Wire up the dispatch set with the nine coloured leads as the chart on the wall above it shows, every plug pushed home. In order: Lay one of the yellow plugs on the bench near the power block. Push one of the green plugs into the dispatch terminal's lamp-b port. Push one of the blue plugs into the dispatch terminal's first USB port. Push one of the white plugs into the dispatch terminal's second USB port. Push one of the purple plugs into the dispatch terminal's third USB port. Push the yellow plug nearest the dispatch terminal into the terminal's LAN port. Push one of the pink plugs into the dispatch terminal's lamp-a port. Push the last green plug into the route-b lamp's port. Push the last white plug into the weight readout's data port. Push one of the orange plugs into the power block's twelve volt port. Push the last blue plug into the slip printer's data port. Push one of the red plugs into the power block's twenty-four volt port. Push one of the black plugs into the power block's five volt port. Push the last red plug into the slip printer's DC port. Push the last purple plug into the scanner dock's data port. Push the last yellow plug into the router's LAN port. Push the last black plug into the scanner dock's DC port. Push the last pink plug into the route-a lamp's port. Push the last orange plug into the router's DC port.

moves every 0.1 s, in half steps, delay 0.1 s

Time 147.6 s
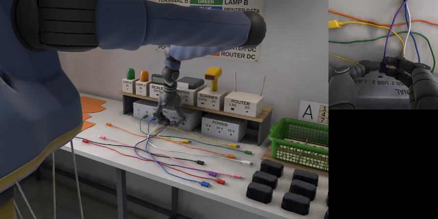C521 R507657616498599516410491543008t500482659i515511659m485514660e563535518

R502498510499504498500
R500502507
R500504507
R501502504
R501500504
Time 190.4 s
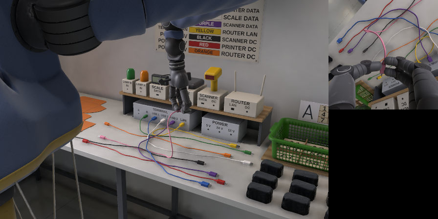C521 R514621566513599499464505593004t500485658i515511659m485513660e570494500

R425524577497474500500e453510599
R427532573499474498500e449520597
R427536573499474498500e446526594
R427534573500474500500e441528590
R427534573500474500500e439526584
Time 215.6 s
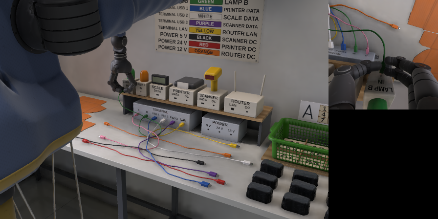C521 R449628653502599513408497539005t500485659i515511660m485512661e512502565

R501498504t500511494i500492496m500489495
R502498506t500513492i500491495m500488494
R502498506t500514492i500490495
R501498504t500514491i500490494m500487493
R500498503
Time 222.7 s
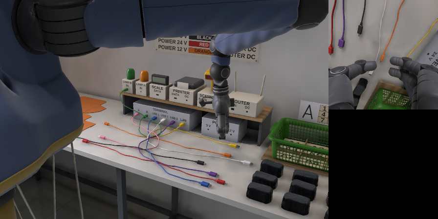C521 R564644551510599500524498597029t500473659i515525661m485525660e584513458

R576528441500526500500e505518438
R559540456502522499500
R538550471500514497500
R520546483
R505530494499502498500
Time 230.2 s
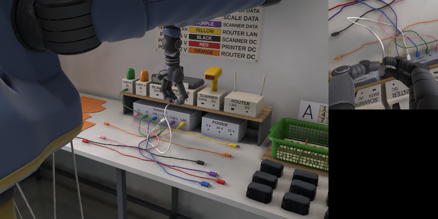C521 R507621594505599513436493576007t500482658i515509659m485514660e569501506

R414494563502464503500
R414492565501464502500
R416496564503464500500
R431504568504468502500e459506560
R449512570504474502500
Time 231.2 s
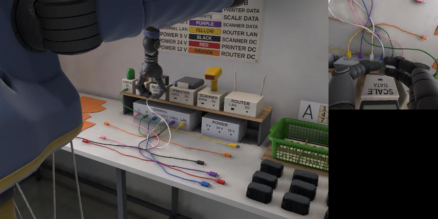C521 R485626625497599515411490544007t500482659i515510659m485514660e552505533

R501502504
hold
R499498498502500499500
hold
hold
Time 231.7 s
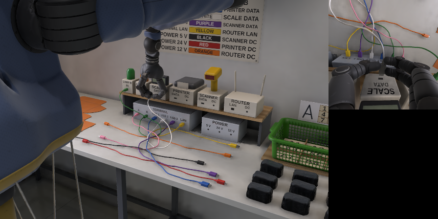C521 R486627626497599516411490544007t500482659i515510659m485514660e552506533

R497496500
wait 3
R501498504499502498500
R502498510
R505500514
R505500514500502500500e495498506
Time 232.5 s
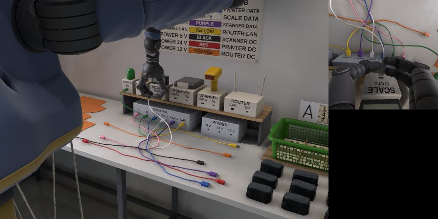C521 R486627628498599516411491545007t500482659i515510659m485514660e551506534

R504500509e495498506
R502500506e496504505
R499504506e498510504
R499502506e498510504
R501500504t500515492i500490495m500488494
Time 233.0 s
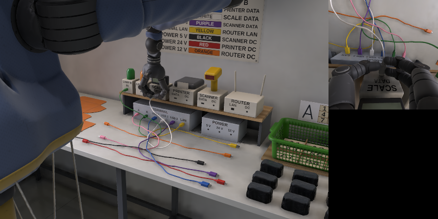C521 R488628630498599516411491545008t500482658i515510659m485515660e550506536

R501498504
R501498504
R501498504
hold
hold
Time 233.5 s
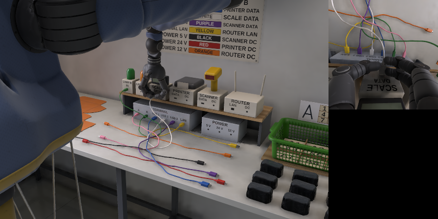C521 R488628631498599516411491545007t500483659i515510660m485515660e550506536

hold
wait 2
R501498504503500508500
R502498506508500514500
R503496505502500503500
R502496506495500489500
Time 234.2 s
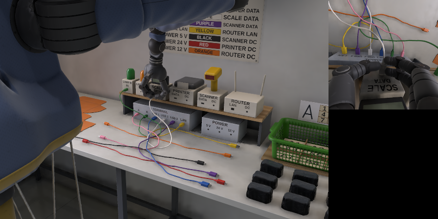C521 R488628631494598518412486545007t500483659i515510660m485515660e553508533

R498498511489500481500
R498496511489500481500
R501496509
R503496508499500498500
R507496507502500503500
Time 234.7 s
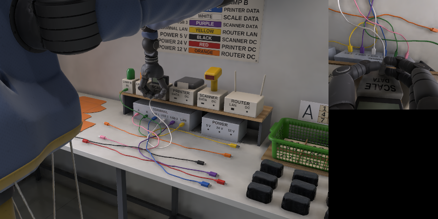C521 R488628631504599512411498546007t500483659i515510660m485515660e545505540

R506498508503500505500
R505498511
R505496511502500503500
R502498510502500506500
R503498508502500506500
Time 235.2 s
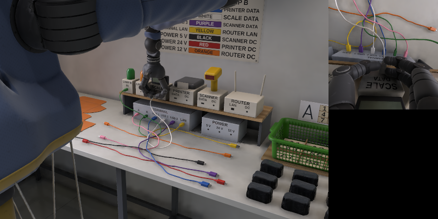C521 R489628632500599514411493545007t500483659i515510660m485515660e548506538

R504498509
R502498510501502502500
hold
hold
hold
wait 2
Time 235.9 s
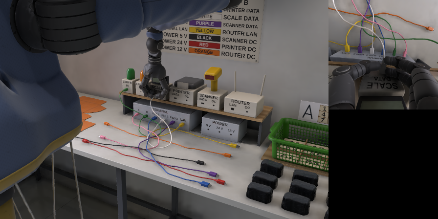C521 R489628632498599515411492546007t500483659i515510660m485515660e549507537

R501498504
R498498501i500489494m500487494
R497498500t500510494i500494496m500492496
Rt500500498i500505499m500501499
Rt500494500i500511500m500507500
Rt500492500i500512501m500508500
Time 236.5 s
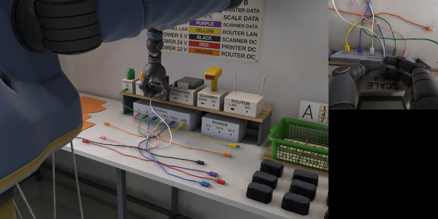C521 R489628632498599515411491546012t500481658i515514659m485517660e550507536

R497498500t500493500i500510501m500508500
Rt500497500m500503500
Ri500502500
R498494497
R493480490t500501500e502488496
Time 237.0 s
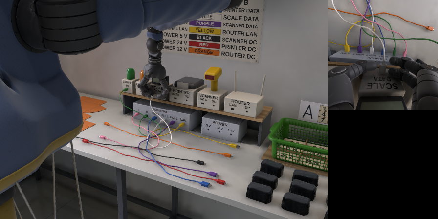C521 R489628632498599515412491546026t500475659i515523660m485523660e550507536

R486466480e504482492
R476462466e508480487
R471468455e510486486
R475474461e511488485
R482484474
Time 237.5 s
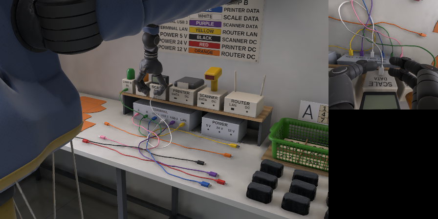C521 R484620624498599516412491546025t500476658i515523660m485523660e552501533

R487492485
R493494493
R495496496
hold
hold
hold
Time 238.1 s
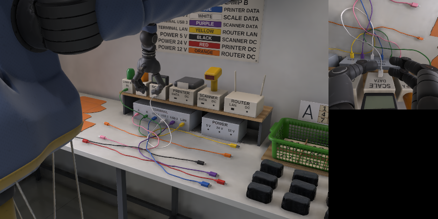C521 R483620622498599515412491546025t500476658i515523660m485523660e552500532

R491494480
R490492458t500495500i500504500m500504500
R517494444t500492500i500507500m500507500
R551496437497500500500e543498440
R578504440i500504500e548500429
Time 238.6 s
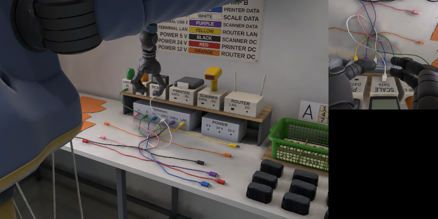C521 R487619611499599515412492546037t500469659i515529660m485529660e558500524

R589510449494500499500e547508431
R593522454e543516433
R589528457496502498500e538516436
R589532457496502498500
R591532456496500498500
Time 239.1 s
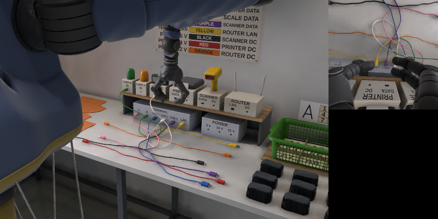C521 R512625598499599511412494547040t500468658i515530660m485530660e570503505

R591534456496500498500
R590534454496502498500e526516443
R588534455496502498500
R588532458496500498500
R591534456496500498500
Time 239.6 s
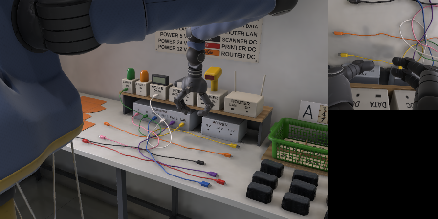C521 R537635586500600508412496547040t500468658i515530660m485530660e577508489

R591534456e518520449
R589534457498502497500e513514456
R588534458498502497500e511514460
R584538463496500498500
R576544473
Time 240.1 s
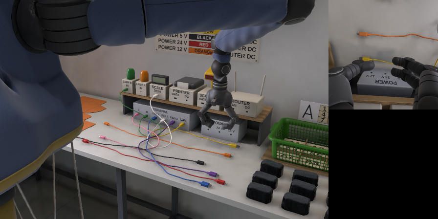C521 R562646575501600505412498548040t500468658i515530660m485530660e581512476

R557552491498500497500
R539554507
R521542512
R507526510
R500510507
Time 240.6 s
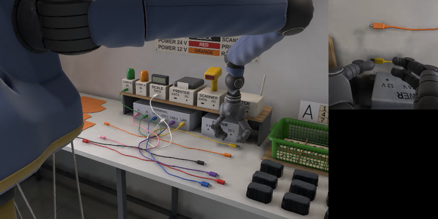C521 R573659576502600503412500548040t500468658i515530660m485530660e581518479

R498504501
hold
R497498500
hold
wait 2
R500496500498502494500t500501500i500499500m500499500
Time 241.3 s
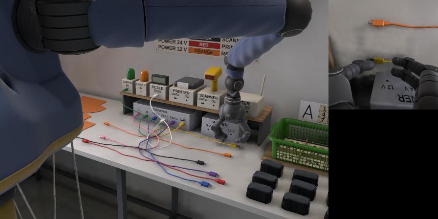C521 R573660577502600504412500548040t500468658i515530660m485530660e581519480

R502498499495502489500
R502498499494502485500
R501498502493502483500e492518530
R501498502492502481500
R502502499490502482500
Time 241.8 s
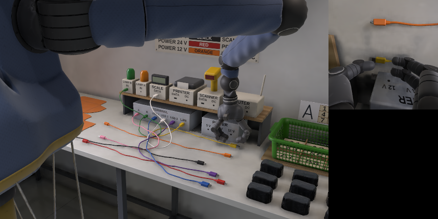C521 R574660577513599499414512549038t500469658i515529660m485529660e579520487

R500508500494502487500
R499514498
R503516493
R507512493
R515504490
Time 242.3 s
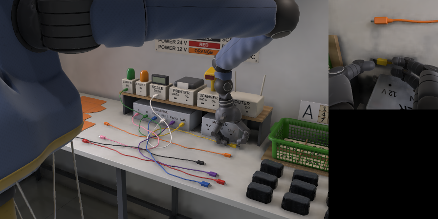C521 R576664576520598495416520550038t500469658i515529660m485529660e577522490

R520498486
R525496483
R525496483
R523498481
R522498482
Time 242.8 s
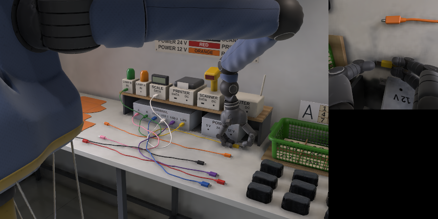C521 R582664572520598495415520550038t500469658i515529660m485529660e579523485

R523496484
R520494486
R504486495
R490478502t500504500i500496500m500496500
R485472506503494500500t500505500i500495500m500495500e500486500
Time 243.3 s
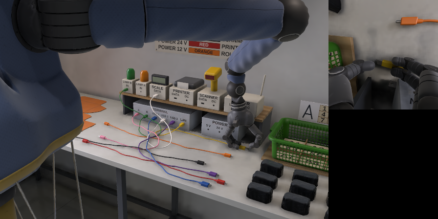C521 R586663570520598495415520550038t500469658i515529660m485529660e580522482

R486474508505486504500i500495500m500495500e504486485
R486482505509476509500t500503500i500496500m500496500
R485490503511470512500t500502500i500498500m500498500
R487496502512468514500t500500499i500498499
R486496505512466514500t500501500i500499500
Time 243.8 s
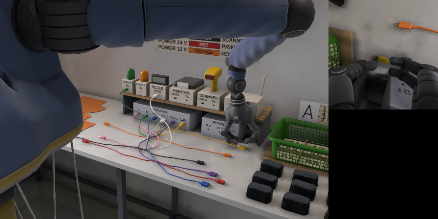C521 R582659571514599505407512534027t500474659i515523660m485523660e582519473

R486496505509470513500t500501499i500498499m500498499
R488496504508476511500t500501500i500500501m500500501
R491496504506482508500m500500501
R494496502503488505500
R496496501502494503500
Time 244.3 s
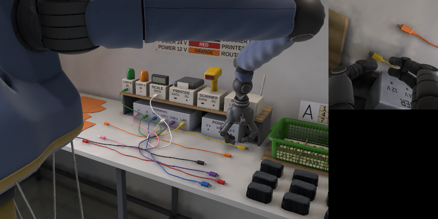C521 R580659573503599513401501511025t500475658i515523660m485523661e584520466

hold
hold
hold
hold
R499500508503504500500
R500506514504510499500
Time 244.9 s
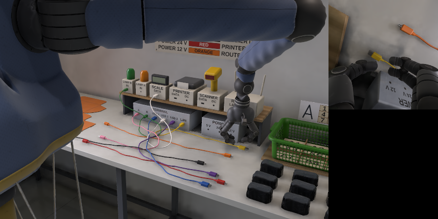C521 R580659573501599514401500510026t500475658i515523661m485523661e584521466

R500512517506512498500e498510511
R500514517506510498500
R500514510504506499500
R498516501
R494512492
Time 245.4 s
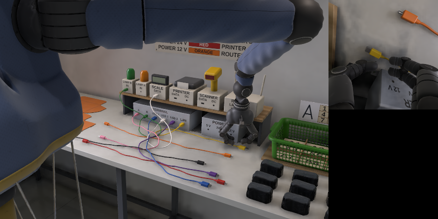C521 R580663577503598518402500518026t500475658i515523661m485523661e583523468

R491508487
R485502479
R480500472i500501500
R479500471m500500499
R478498472
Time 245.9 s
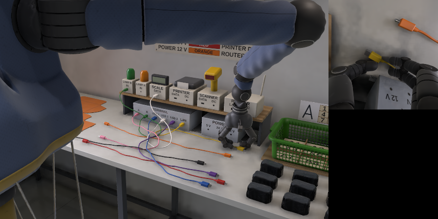C521 R577665573503598519402500518025t500475658i515522660m485523661e584524463

R479498471i500502501e503496483
R478498469e502498482
R480498472
R483494475
R489484488i500502501
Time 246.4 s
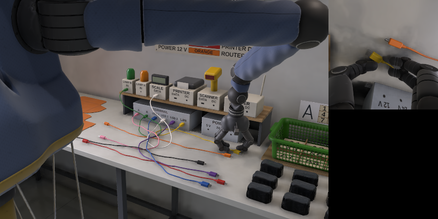C521 R572665565503598519402500518025t500475658i515522659m485523660e585523457

R497470500
R501466504i500500501
R497472500i500499500
R497480500
R497488500
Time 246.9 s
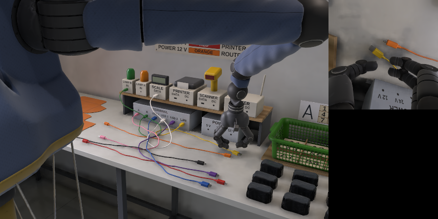C521 R572659564503598519402500518026t500475658i515524661m485523660e585521455

R497492500
hold
hold
hold
R496496498500508500500
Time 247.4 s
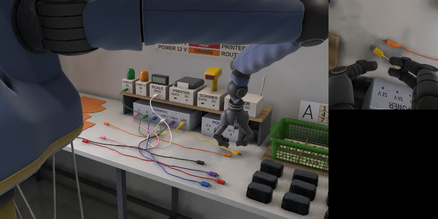C521 R572658565503598518402500518026t500475658i515523660m485523660e585521455

R495498496500516500500
R494498495500520500500
R494496495500522500500
R494496495497524500500e501502512
R494498495497526500500e500500514
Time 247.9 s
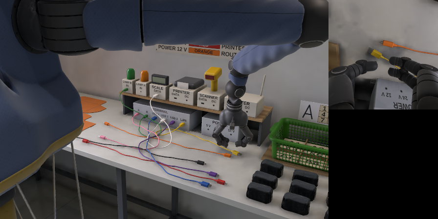C521 R571658563506598517407499536026t500475658i515523660m485523660e585522455

R494498495500526500500e501498509
R493498493500526500500e501504504
R491496494500524500500
R491496494498524501500
R493498493498524501500
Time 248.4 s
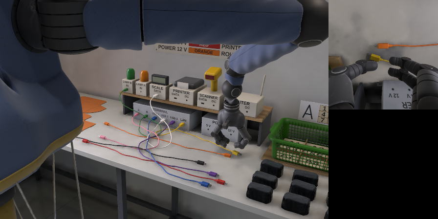C521 R570659562509599515418499557026t500475658i515523660m485523660e585522457

R492498496500526500500
R492496496500526500500
R494496495498524501500
R494498495498524501500
R494498495500526500500
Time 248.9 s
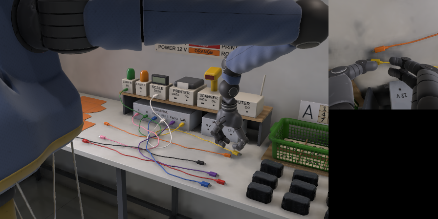C521 R569659561511599512434498575026t500475658i515523660m485523660e585523458

R494496495500526500500e498500511
R493496493500524500500
R493496493500524500500
R493498493498526501500
R492498496498524501500
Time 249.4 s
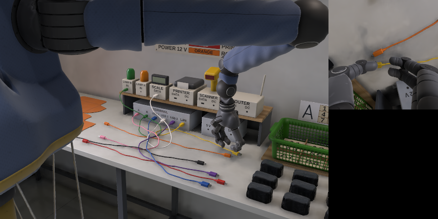C521 R568659559513599509453498588026t500475658i515523660m485523660e584524460

R492498496500524500500
R494496495500526500500
R493496493500526500500
R493496493500524500500
R494498495500524500500e498500511
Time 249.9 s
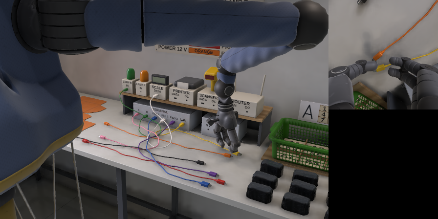C521 R566659558514599505475498597026t500475658i515523660m485523660e584525461

R495498496498524501500
R492496496498526501500
R493498493500526500500
R494496495501526502500
R494496495501524502500
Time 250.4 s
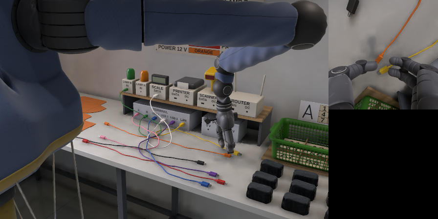C521 R565659556513599502499498600026t500475658i515523660m485523660e584525463

R494496495500524500500
R493498493500524500500
R494498495500524500500
R494498495500526500500
R494496495500524500500e499500508
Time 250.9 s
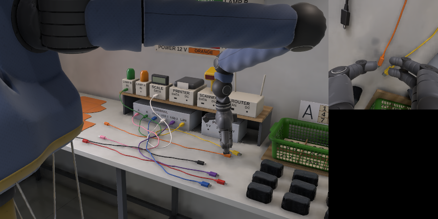C521 R564659555513599499522498597026t500475658i515523660m485523660e584526464

R495496496500518500500
R496496498500512500500
R495498496500506500500
R496498498500504500500
hold
